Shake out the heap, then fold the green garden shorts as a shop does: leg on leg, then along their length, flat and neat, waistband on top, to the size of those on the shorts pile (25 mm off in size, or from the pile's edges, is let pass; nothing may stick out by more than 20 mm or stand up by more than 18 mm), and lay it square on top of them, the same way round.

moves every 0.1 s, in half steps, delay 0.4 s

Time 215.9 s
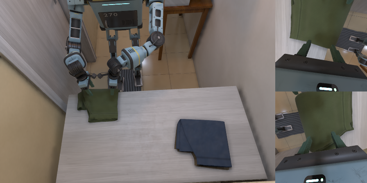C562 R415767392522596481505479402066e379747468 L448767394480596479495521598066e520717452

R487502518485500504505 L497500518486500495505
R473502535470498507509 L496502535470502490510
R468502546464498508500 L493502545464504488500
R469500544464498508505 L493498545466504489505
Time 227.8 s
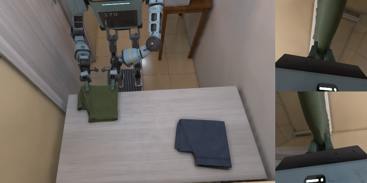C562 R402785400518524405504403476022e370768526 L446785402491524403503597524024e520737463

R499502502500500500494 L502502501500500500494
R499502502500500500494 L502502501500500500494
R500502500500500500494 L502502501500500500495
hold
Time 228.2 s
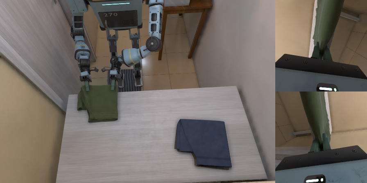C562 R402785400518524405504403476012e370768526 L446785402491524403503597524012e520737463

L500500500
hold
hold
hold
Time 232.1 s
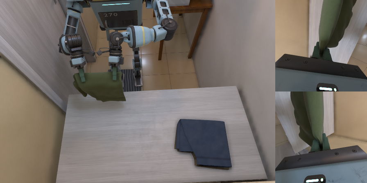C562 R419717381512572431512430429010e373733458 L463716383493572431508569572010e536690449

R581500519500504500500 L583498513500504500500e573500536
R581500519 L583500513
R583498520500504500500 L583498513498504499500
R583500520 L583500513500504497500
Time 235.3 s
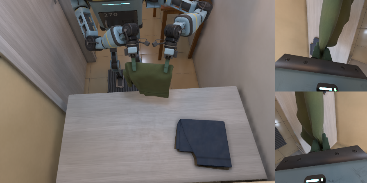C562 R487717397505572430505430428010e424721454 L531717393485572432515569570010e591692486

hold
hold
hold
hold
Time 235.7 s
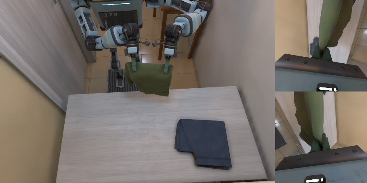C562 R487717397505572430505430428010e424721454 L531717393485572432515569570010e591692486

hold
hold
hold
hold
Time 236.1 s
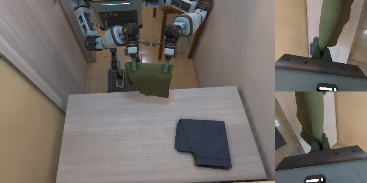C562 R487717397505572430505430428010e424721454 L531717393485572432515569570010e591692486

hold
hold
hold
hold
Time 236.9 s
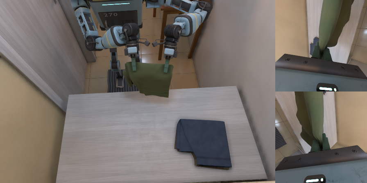C562 R487717397505572430505430428010e424721454 L531717393485572432515569570010e591692486

Le497514498
Le494534495
Le490544493
L503500500e489548492
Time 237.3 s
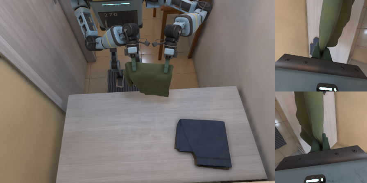C562 R487717397505572430505430428010e424721454 L531717393485572432515569570010e591692486

Le484548491
Le482550491
Le479552491
Le476552489
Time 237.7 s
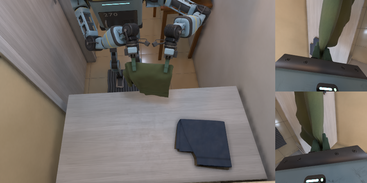C562 R487717397505572431505430428010e424721454 L531717393485572432515569570010e590698485

L503500500e471550488
Le467552487
Le462552487
L502500501500498497500e456552485
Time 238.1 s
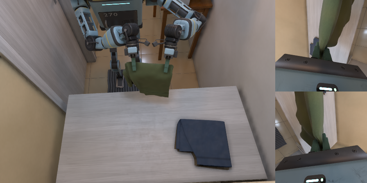C562 R487717397505572431505430428010e424721454 L531716393484572432515569570010e586709483

Le452550484
Le448550483
L503500500e445546483
Le442542484
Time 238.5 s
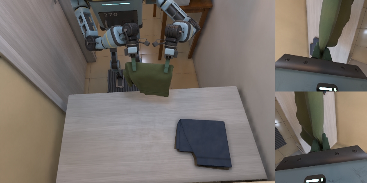C562 R487717397505572430505430428010e424721454 L531716393484572432515570570010e579721481

L502500501e438538483
R497500500 L500502500501498498500e445530486
Le469514491
hold
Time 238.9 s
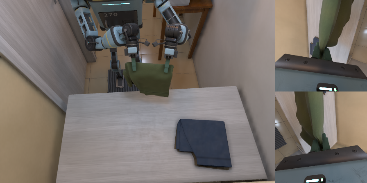C562 R487717397505572431505430428010e424721454 L531716393485572432515570570010e568732477

hold
hold
hold
hold
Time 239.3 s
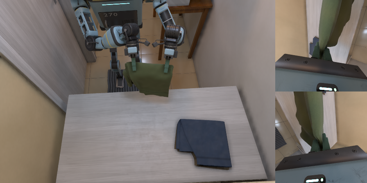C562 R487717397505572430505430428010e424721454 L531717393485572432515569571010e557738474

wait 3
B502502500
B506505500
B511509500
B516513500
B521517500
L504498498 B525521500
B528524500
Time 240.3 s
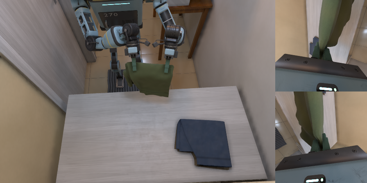C562 R488716396505572430505430429010e425721453 L532716393485572432515569571010e558738473

B532527500
B536530499
B539532499
B541534500
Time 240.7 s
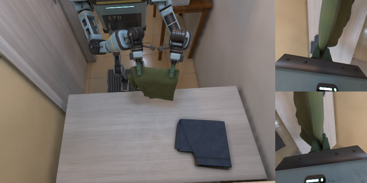C562 R496717388505572430505430429010e432721444 L539717384485572432515569571010e565738465

B542536500
B544537500
B545538500
B545538500
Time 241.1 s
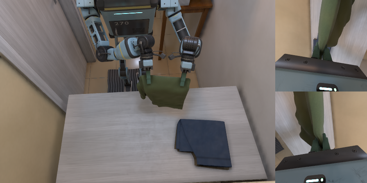C562 R509717373505572430505430428010e446721430 L553717369485572432515569571010e579738450

B545538499
B544537499
L500496500 B543536500
B541534500
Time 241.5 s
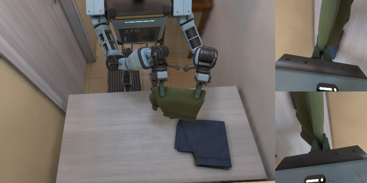C562 R524717357505572430505430429010e463721411 L568717354485572432515569571010e596738432

B539532500
B536530500
B532528500
B529525500
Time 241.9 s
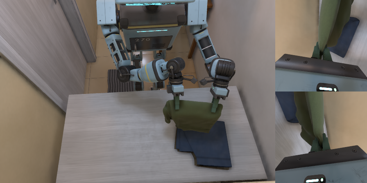C562 R543717336505572431505430428010e480721393 L587717332485572433515569571010e613738413

B525521500
B521517500
L499496502498500499500 B516513500
B512510500
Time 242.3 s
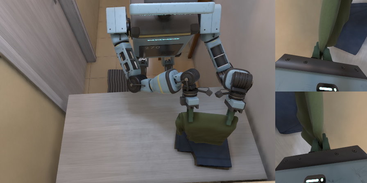C562 R558717320505572431505430428010e494721377 L602717317485572433515569571010e627738398

B507506500
hold
hold
R498498503500500500500 L498498503500500500500
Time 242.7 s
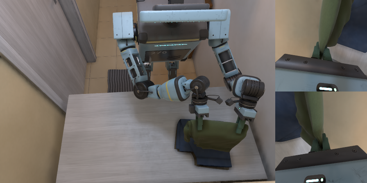C562 R566717311505572431505430428010e502721368 L610717307485572433515569571010e635738389

hold
hold
hold
hold
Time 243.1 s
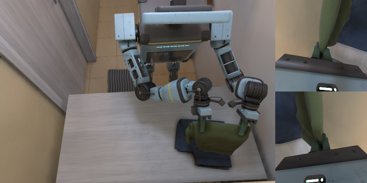C562 R567717310505572431505430428010e504721366 L611717306485572432515569570010e637738387

hold
hold
hold
hold
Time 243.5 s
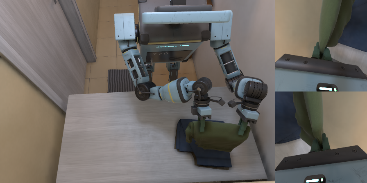C562 R568717310505572431505430428010e504721367 L611717306484572433515569571010e637738387

hold
hold
hold
hold
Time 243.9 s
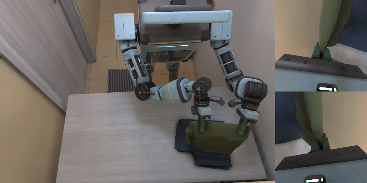C562 R568717310505572431505430428010e504721367 L611717306484572433515569571010e637738387

hold
hold
hold
hold
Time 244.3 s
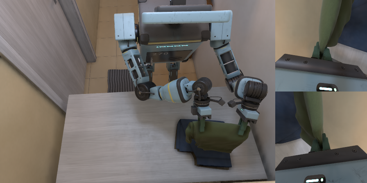C562 R568717310505572431505430428010e504721367 L611717306484572433515569571010e637738387

hold
hold
hold
hold
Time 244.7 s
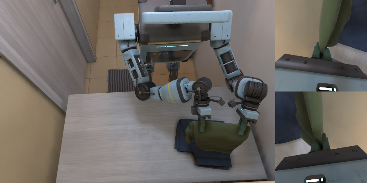C562 R568717310505572431505430428010e504721367 L611717306484572433515569571010e637738387

hold
R498498496 L501496496
R501498478497500500500 L504494481497498498500
R504496458497498500500 L509494464494496498500
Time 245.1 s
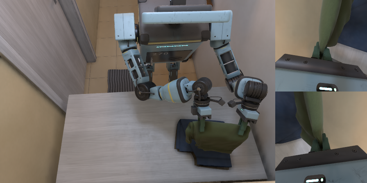C562 R568717310505572431505430428010e504721367 L611717306484572433515569571010e637738387

R501498448497498500500 L505496451
R497498445497500500500 L499498444
R493500442 L498496443496500499500
R495500441497500500500 L496496442e481480476
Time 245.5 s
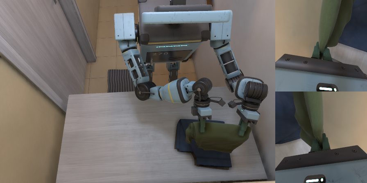C562 R568717308505571430505430429010e504720366 L612717305485572432515569571010e637738387

R495500441 L497496440
R494500445 L497498445
R496502459 L500500460
R498504476 L501504476
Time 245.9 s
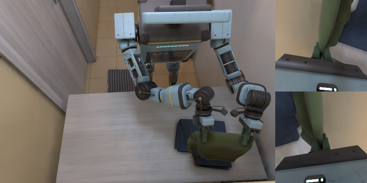C562 R568717296506570429505429430010e505716365 L612717293485571431514571569010e635734382

R498506483 L500504483
R496508485 L499504484
R496510489 L498508489
R496514495 L500510493
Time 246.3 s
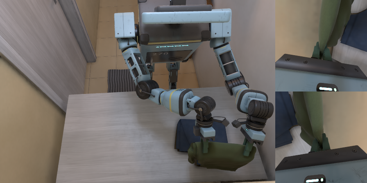C562 R567717285506570429505428430010e506711363 L611717282485570430514571569010e631730377

R497516498 L502512497
R498514499 L501512498
R497516500 L502514501496500499500
R499520502497500500500 L502516501
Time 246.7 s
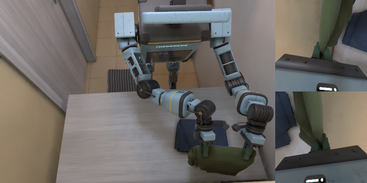C562 R567719282506570428505428431010e506710363 L611719279485570430514571569010e630729377

R498522503 L502518501
R496522505497500500500 L502518504497498500500
R498524509 L501522508496498499500
R500528513497502500500 L503526512496500499500
